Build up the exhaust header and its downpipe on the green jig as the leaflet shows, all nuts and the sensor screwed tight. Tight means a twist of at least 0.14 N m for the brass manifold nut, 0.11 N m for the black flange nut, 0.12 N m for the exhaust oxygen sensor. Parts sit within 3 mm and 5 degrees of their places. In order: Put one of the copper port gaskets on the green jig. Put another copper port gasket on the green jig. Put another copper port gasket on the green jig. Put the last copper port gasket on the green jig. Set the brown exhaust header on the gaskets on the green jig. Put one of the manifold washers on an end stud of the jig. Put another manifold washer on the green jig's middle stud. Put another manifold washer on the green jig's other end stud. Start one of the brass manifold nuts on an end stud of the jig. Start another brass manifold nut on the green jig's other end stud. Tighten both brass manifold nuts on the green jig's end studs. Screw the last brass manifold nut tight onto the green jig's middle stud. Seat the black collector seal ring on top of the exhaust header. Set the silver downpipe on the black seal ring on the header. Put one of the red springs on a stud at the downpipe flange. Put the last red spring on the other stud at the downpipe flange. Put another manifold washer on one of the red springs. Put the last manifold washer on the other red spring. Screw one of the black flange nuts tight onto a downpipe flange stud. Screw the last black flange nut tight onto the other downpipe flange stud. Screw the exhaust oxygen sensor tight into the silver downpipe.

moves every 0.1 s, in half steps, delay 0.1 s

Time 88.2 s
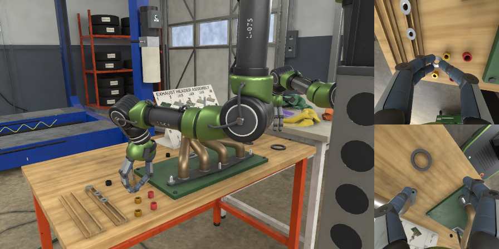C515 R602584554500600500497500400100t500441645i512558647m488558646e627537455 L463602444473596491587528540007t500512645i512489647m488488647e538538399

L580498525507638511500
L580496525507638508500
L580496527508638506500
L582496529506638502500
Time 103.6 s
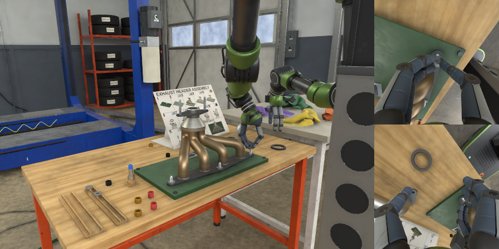C515 R602584554500600500497500400100t500441645i512558647m488558646e628537454 L571600531500600497580498440007t500514645i512491647m488491647e545514463

L500512497
L500510497
L500506497
hold
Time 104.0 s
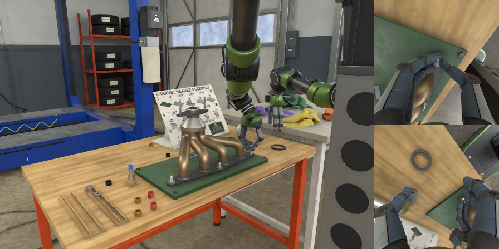C515 R602584554500600500497500400100t500441645i512558647m488558646e627537454 L570602531500600497580498440007t500514645i512491647m488491647e545513464

hold
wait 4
L498496496
hold
hold
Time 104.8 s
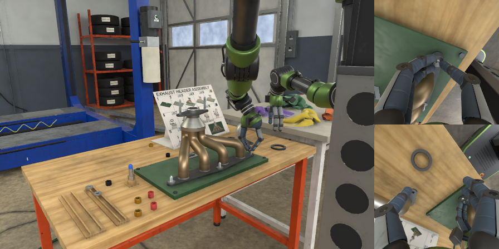C515 R602584554500600500497500400100t500441645i512558647m488558646e628537454 L570602531500600497580498440007t500514645i512491647m488491647e545513464

L500498497
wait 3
Lt500494498i500504498m500505498
L500494497t500504500i500493500m500494500
L500474497t500516500i500481500m500481500
L498450493502500501500t500520501i500477501
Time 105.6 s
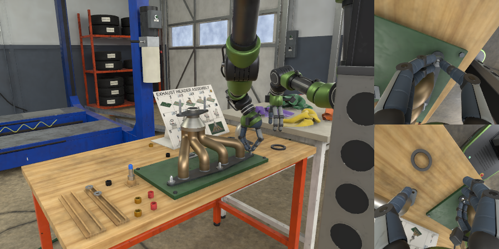C515 R602584554500600500497500400100t500441645i512558647m488558646e628537454 L570602531500600497580498440007t500514645i512490646m488490647e545513464

L493430477503498505500i500482500m500482499
L489420456507494511500t500508500m500489500
L476426423512492517500m500494500
L461444388517488524500
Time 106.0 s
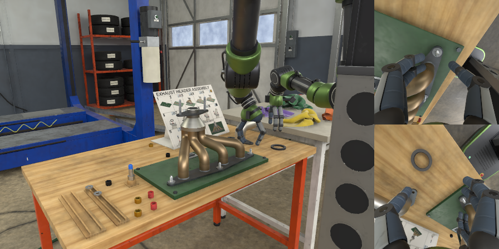C515 R602584554500600500497500400100t500441645i512558647m488558646e627537454 L570594529498600499581501441047t500533646i512468647m488470646e544520456

L444470357521488529500
L431494342521490532500
L419512337521494532500
L410522343519500528500
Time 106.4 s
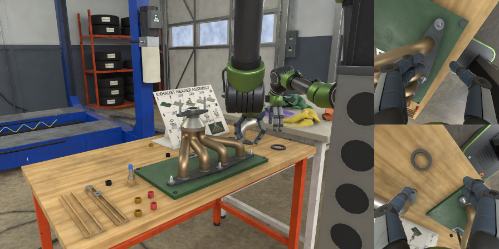C515 R602584554500600500497500400100t500441645i512558647m488558646e627537454 L562587511485598508583517446050t500534646i512467646m488467647e541533431

L400530348516506525500
L393532355514514521500
L385532361512520517500
L378530371510526513500
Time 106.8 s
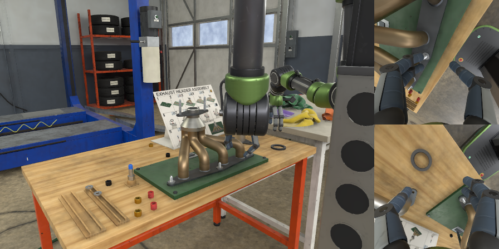C515 R602584554500600500497500400100t500441645i512558647m488558646e627537455 L548591488472594518578533447050t500534646i512467646m488467647e536538402

L369526379508532509500
L362524387505540507500
L356520395502546501500
L351518401497550500500
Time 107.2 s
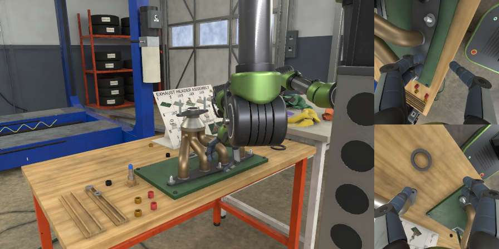C515 R602584554500600500497500400100t500441645i512558647m488558646e627537455 L528596469471592528567540438050t500534646i512467646m488467647e538536379

L348514409494554498500
L344512413491558495500
L342512417487562495500
L341510418484566495500
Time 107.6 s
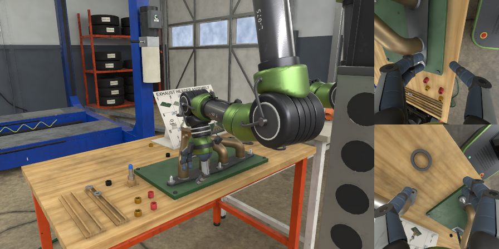C515 R602584554500600500497500400100t500441645i512558647m488558646e627537455 L508598457480592534551539423050t500534646i512467646m488467647e550534376

L339510420478570496500
L341508418474574497500
L351510418470576499500
L372512417468574502500
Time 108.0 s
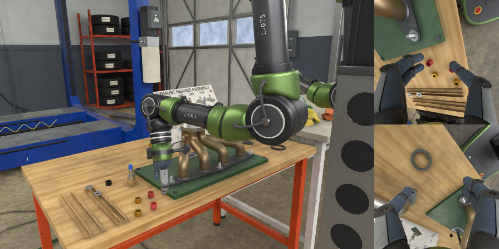C515 R602584554500600500497500400100t500441645i512558647m488558646e627537455 L481600443496595530517530406050t500534646i512467646m488467647e548537391

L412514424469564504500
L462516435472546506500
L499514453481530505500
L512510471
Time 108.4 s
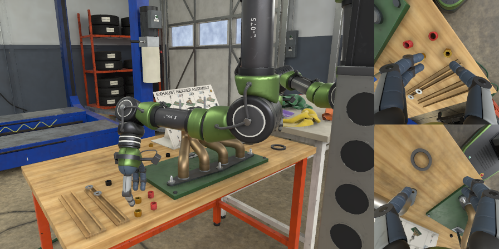C515 R602584554500600500497500400100t500441645i512558647m488558646e627537455 L465602431504599515482515403050t500534646i512467646m488467647e541538398

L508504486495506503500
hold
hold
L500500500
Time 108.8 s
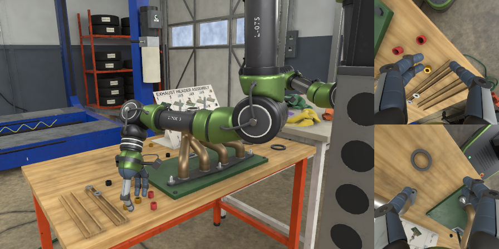C515 R602584554500600500497500400100t500441645i512558647m488558646e627537455 L466603427503599510476510404050t500534646i512467646m488467647e543538396

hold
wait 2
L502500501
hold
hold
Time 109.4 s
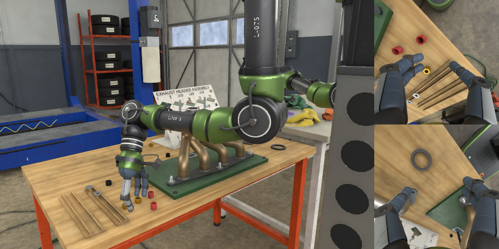C515 R602584554500600500497500400100t500441645i512558647m488558646e627537455 L466604427503600510476510403050t500534646i512467646m488467647e543538396

hold
L492496507500488500500
L482494516500476500500
L467494530499456502500
L456496539499444502500
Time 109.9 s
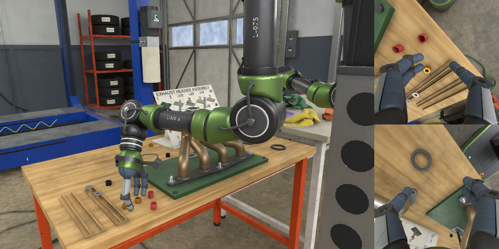C515 R602584554500600500497500400100t500441645i512558647m488558646e627537455 L466604428503600510478510403050t500534646i512467646m488467647e542538397

L455500541500442500500
L460504535500450500500
L474504523500466500500
hold
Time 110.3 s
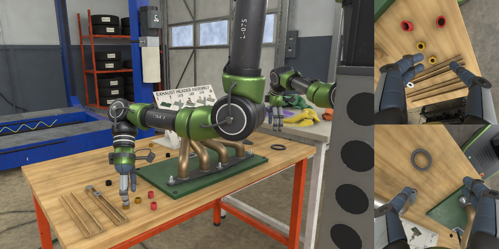C515 R602584554500600500497500400100t500441645i512558647m488558646e627537455 L459604435499600509509510401050t500534646i512467646m488467647e532538403

hold
hold
L500498500
hold
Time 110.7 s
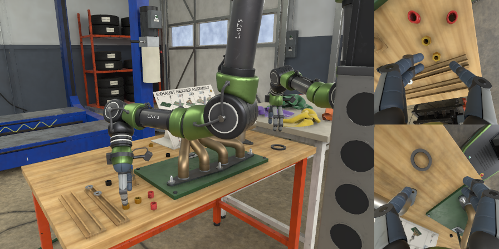C515 R602584554500600500497500400100t500441645i512558647m488558646e627537455 L457604436498600509517509402050t500534646i512467646m488467647e529538405

L500502500t500496500i500504500m500504500
L500516500500498500500t500495500i500505500m500505500
L498532499500496500500t500495500i500505500m500505500
L498542499500494500500t500495500i500505500m500505500
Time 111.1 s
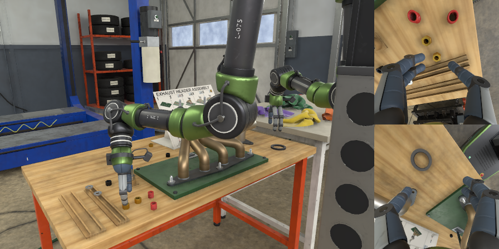C515 R602584554500600500497500400100t500441645i512558647m488558646e627537455 L457605436498600509517509402044t500531646i512470647m488471647e529538405

L498542499t500495500i500505500m500505500
L501534498t500495500i500505500m500505500
L501526498t500495500i500505500m500505500
Lt500495500i500505500m500505500
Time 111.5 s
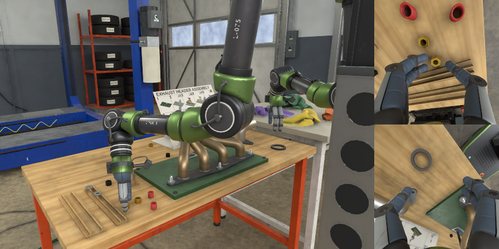C515 R602584554500600500497500400100t500441645i512558647m488558646e627537455 L456611436498600509519509402032t500525646i512476647m488476647e527538406

Lt500495500i500505500m500505500
Lt500495500i500505500m500505500
R501500498 Lt500495500i500505500m500505500
Lt500495500i500505500m500505500
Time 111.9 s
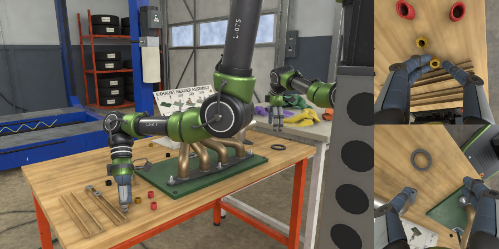C515 R602584554500600500497500400100t500441645i512558647m488558646e627537455 L456612436498600509519509402022t500520645i512481647m488481647e527538406

Lt500496500i500505500m500505500
Lt500496500i500505500m500506500
Lt500501500i500501500m500506500
Lt500499499i500502499m500502499
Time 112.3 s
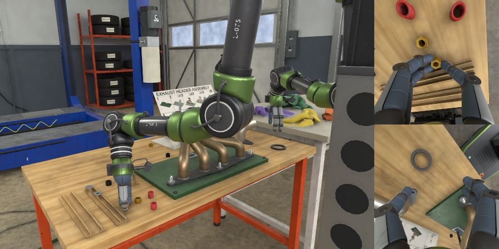C515 R602584554500600500497500400100t500441645i512558647m488558646e627537455 L456612436498600509519509402013t500516645i512485647m488486647e527538406

Lt500493498i500505498m500504498
L503492500t500488495i500509496m500507496
L503482500t500487495i500510496m500509496
L501468498m500510496
L501462498
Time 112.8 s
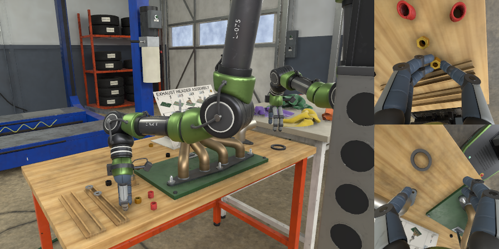C515 R602584554500600500497500400100t500441645i512558647m488558646e627537454 L456612436498600509519509402009t500514644i512487646m488488646e527538406

L501468498
hold
hold
hold
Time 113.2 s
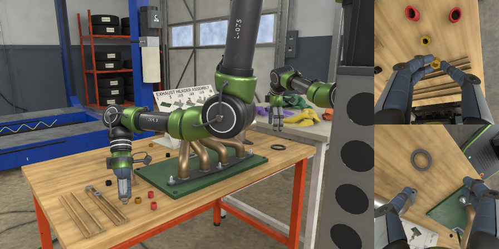C515 R602584554500600500497500400100t500441645i512558647m488558646e627537454 L457607436498600509519509402009t500514644i512487646m488488646e528538405

hold
L523490503504504501500
L550482511508508503500
L594478520513514505500
L627478529518518506500
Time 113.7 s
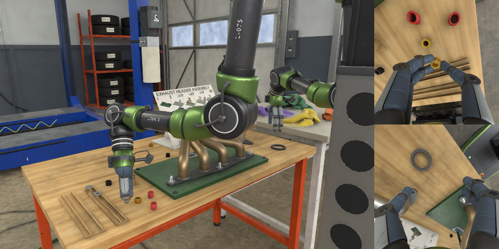C515 R602584554500600500497500400100t500441645i512558647m488558646e627537454 L458606437498599510519510402009t500514644i512487646m488488646e530538404

L655480535519518508500
L668482538522518507500
L676486541521514506500
L679490541520510503500
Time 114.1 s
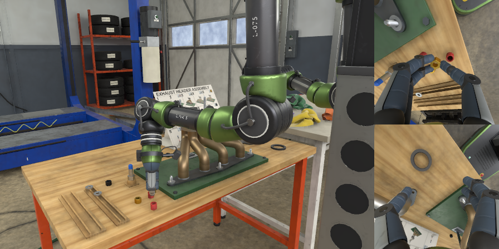C515 R602584554500600500497500400100t500441645i512558647m488558646e627537454 L480603442495598520508520402009t500514644i512487646m488488646e546537392

L679492544519504502500
L678494545516498500500
L677498547514490498500
L677500550511482496500
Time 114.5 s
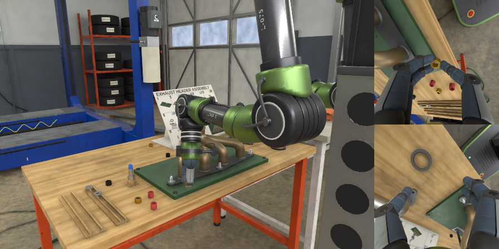C515 R602584554500600500497500400100t500441645i512558647m488558646e627537455 L507601450493595529504529404009t500514644i512487646m488488646e550534374

L675502556506472492500
L673502565502462491500
L666502580497454490500
L658498596494450488500
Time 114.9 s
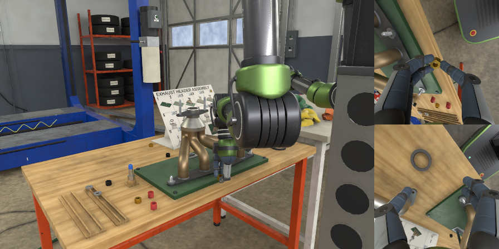C515 R602584554500600500497500400100t500441645i512558647m488558646e627537455 L530601457490594532513534407009t500514644i512487646m488488646e536534371

L642494617491446485500
L624488633490444484500
L604482650488446486500
L587478662488448486500
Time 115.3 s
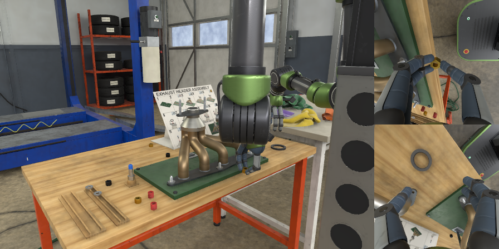C515 R602584554500600500497500400100t500441645i512558647m488558646e627537455 L556601474487596526543529414009t500514644i512487646m488488646e534538392

L568472670488452486500
L553468676490456487500
L538466675489462489500
L528464672490466490500
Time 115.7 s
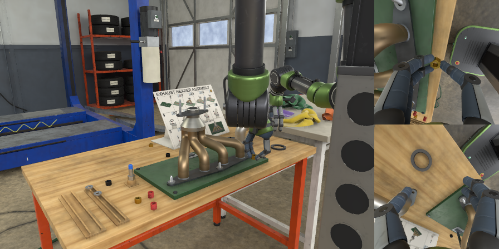C515 R602584554500600500497500400100t500441645i512558647m488558646e627537455 L567599496487598517563521426009t500514644i512487646m488488646e541536420

L517466650492472491500
L511470623493478492500
L505478578
L502486540
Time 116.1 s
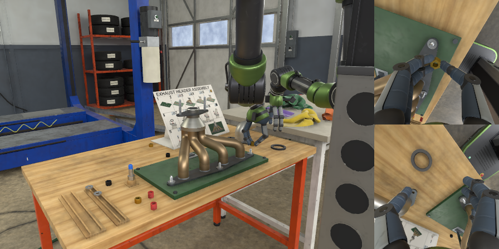C515 R602584554500600500497500400100t500441645i512558647m488558646e627537454 L571594522490599509577513437009t500514644i512487646m488488646e546526446

hold
hold
hold
L500498500501500498500
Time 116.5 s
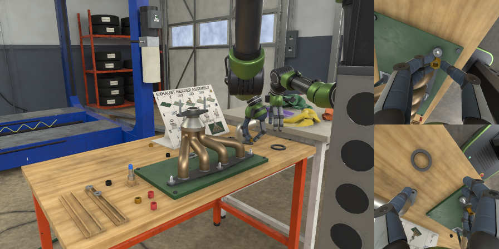C515 R602584554500600500497500400100t500441645i512558647m488558646e628537454 L572592530491599507579511440009t500514644i512487646m488488646e546522452

hold
hold
L498516499t500488495i500511496m500511495
L498532499t500487495m500512495
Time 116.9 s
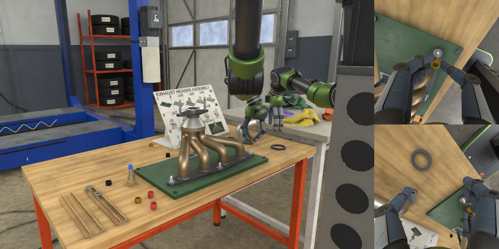C515 R602584554500600500497500400100t500441645i512558647m488558646e627537454 L572592530492599508580511440009t500514644i512487646m488488646e546522452

L498542499
L498542499i500511496
L498534499
L500528497
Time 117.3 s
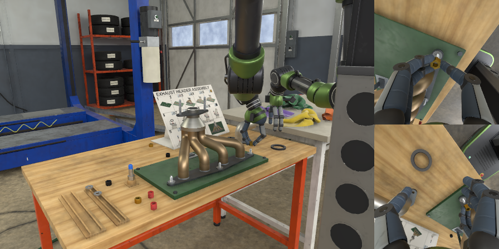C515 R602584554500600500497500400100t500441645i512558647m488558646e627537454 L572597530492599508580511440009t500513644i512487646m488489646e546521454

L500526497
L500526497
L500524497
L500518497500504500500
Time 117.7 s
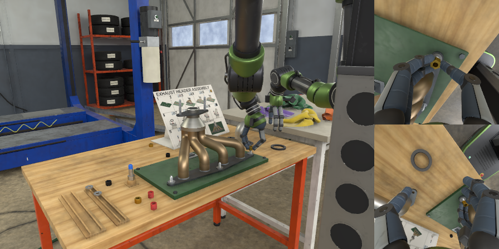C515 R602584554500600500497500400100t500441645i512558647m488558646e627537454 L572602530492599507580511440009t500513644i512487646m488489646e547520455

L500510497500522500500
L500504497500546500500
L500500497500572500500
L498500496500588500500
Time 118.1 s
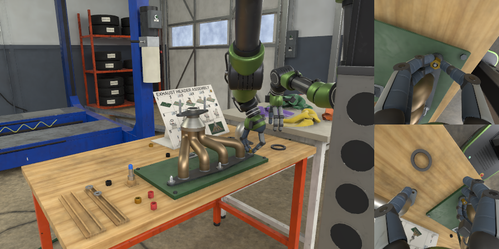C515 R602584554500600500497500400100t500441645i512558647m488558646e627537454 L571605530493599508574511434009t500513644i512487646m488489646e547519457

L498500496499592502500
L498498496499584502500
L500498497499560502500
hold
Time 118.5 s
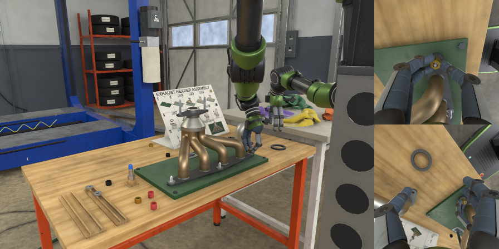C515 R602584554500600500497500400100t500441645i512558647m488558646e627537454 L571605530496599511537511408008t500514644i512487646m488489646e550514462

L500498497500516500500
hold
hold
hold
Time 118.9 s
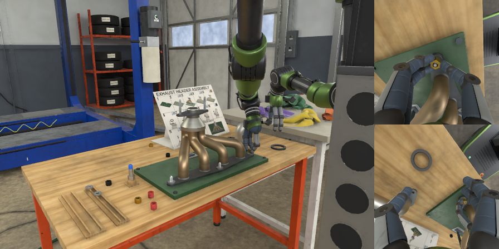C515 R602584554500600500497500400100t500441645i512558647m488558646e627537454 L571605530498599511523511403008t500513644i512487646m488489646e551512464

Lt500490496i500508497m500509497
Lt500497499i500503499m500503499
Lt500501500i500499500m500499500
L501496498t500502500i500498500m500498500
L501482498t500503500i500497500m500497500
L498466499500494500500t500504500i500496500m500496500
L488448499502476497500t500514501i500486500m500485500
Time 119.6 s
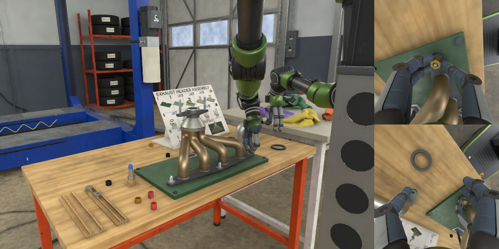C515 R602584554500600500497500400100t500441645i512558647m488558646e628537454 L571604530498599511523511403014t500516645i512485646m488486647e551513464

L473436499507452495500t500517501i500483500m500479499
L451426492509424492500m500484499
L434416481513400490500t500507500m500492500
L416416465512386491500i500497500m500499500
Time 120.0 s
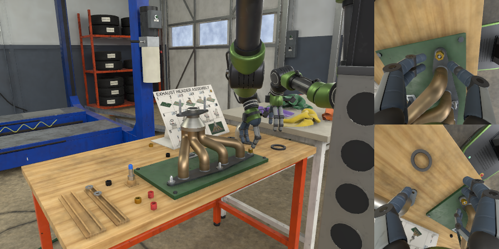C515 R602584554500600500497500400100t500441645i512558647m488558646e628537454 L568596530498599513541513410046t500532646i512470646m488468646e547519456

L407420447511378493500
L399432431508378493500
L393444416505378494500
L387458404501382496500
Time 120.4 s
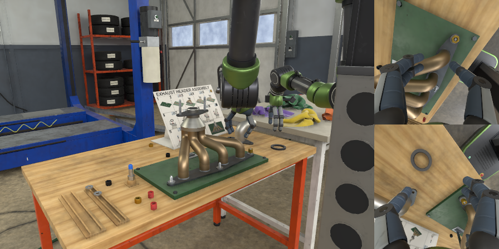C515 R602584554500600500497500400100t500441645i512558647m488558646e627537454 L555583525492598516586515451050t500534645i512467646m488467646e538530438

L385472394499388494500
L382484387497392495500
L380494383497396495500
L380502381497400495500
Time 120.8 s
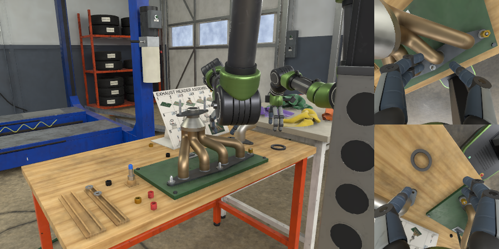C515 R602584554500600500497500400100t500441645i512558647m488558646e627537454 L537578510487599510599512509050t500534645i512467646m488467646e534537418

L380510381497404495500
L380518381497408495500
L379524382497410495500
L377532381497412495500
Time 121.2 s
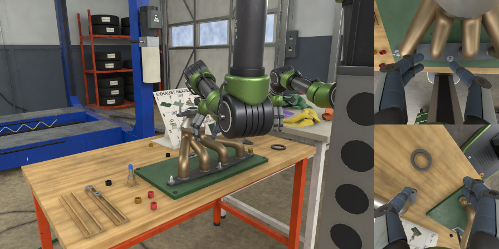C515 R602584554500600500497500400100t500441645i512558647m488558646e627537454 L521579494488599502585509552050t500534645i512467646m488467646e536538400

L376538382497412495500
L375544387498414496500
L374550388498416496500
L374558391497418498500
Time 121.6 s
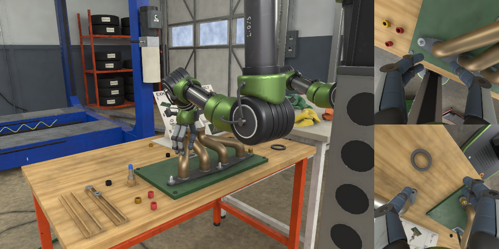C515 R602584554500600500497500400100t500441645i512558647m488558646e627537455 L502583476493600496552507585050t500534645i512467646m488467646e543537390

L375564394497418498500
L374570401496420499500
L378572407496424499500
L391568422496434499500
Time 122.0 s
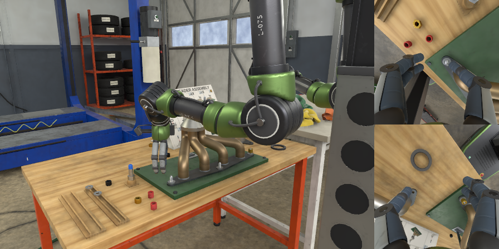C515 R602584554500600500497500400100t500441645i512558647m488558646e627537455 L480593458499600493505507600050t500534645i512467646m488467646e548537391

L410558437496446499500
L441540459496464502500
hold
hold
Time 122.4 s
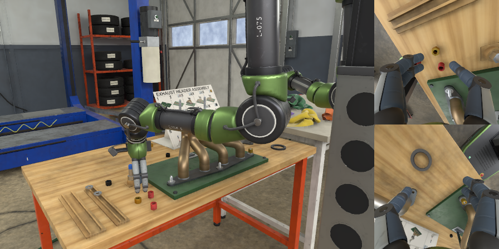C515 R602584554500600500497500400100t500441645i512558647m488558646e627537455 L465603447503600491473509596050t500534645i512467646m488467646e545538396

hold
hold
hold
L500516500500502500500t500496500i500504500m500504500
